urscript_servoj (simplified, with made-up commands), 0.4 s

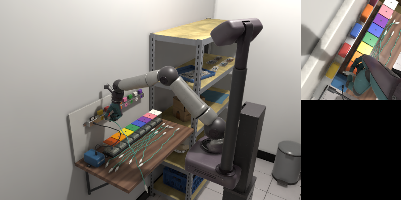R joints -12 47 -14 66 19 59 92, 695 110 1067, 20 70 -69, 2 -71 -71, 1, tips 18 33 107, 20 53 108, 6 45 62, -10 44 55, -22 42 51. Torso joints 760. Base. Camera -328 1153 1854, 51 -76 -41, -83 -56 0
servoj([-0.2129, 0.8119, -0.2364, 1.1472, 0.3398, 1.0349, 1.6040])
rq_move(251)
set_thumb([0.018, 0.033, 0.107])
set_index([0.020, 0.053, 0.108])
set_middle([0.006, 0.045, 0.062])
set_ring([-0.010, 0.044, 0.055])
set_little([-0.022, 0.042, 0.051])
set_torso([0.760])
set_base([0.000, 0.000, 0.0000])

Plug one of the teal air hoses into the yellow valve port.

servoj([-0.2706, 0.7879, -0.2895, 1.2128, 0.3419, 0.9292, 1.7517])
rq_move(255)
set_thumb([0.018, 0.037, 0.104])
set_index([0.021, 0.043, 0.101])
set_middle([0.006, 0.044, 0.063])
set_little([-0.021, 0.042, 0.051])
set_base([0.000, 0.000, 0.0001])
